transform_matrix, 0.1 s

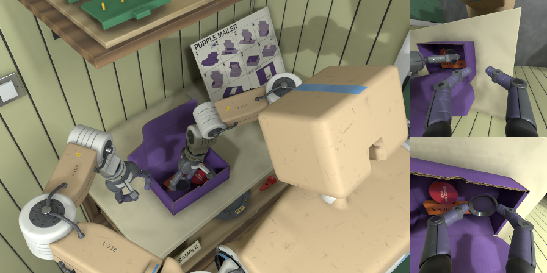R 465 28 71, 20 18 -96, -19 97 14, 51, tips 0 -27 146, 0 41 146. L 450 182 164, 1 -34 -94, -2 94 -34, 27, tips 0 22 146, 0 -22 147. Base. Camera -140 397 1053, 54 -41 -74, -60 -80 0
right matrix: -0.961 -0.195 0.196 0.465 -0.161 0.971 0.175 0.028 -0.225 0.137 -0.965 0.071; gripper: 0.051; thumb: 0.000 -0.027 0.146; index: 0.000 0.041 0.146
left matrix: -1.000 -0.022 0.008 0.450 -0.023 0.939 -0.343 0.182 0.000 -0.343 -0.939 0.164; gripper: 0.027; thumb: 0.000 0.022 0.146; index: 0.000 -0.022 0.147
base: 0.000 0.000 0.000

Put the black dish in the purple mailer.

right matrix: -0.961 -0.193 0.200 0.466 -0.158 0.972 0.175 0.027 -0.228 0.137 -0.964 0.042; gripper: 0.036; thumb: 0.000 -0.017 0.144; index: 0.000 0.025 0.144
left matrix: -1.000 -0.022 0.008 0.450 -0.023 0.940 -0.342 0.182 0.000 -0.342 -0.940 0.164; index: 0.000 -0.023 0.148
base: 0.000 0.000 -0.001
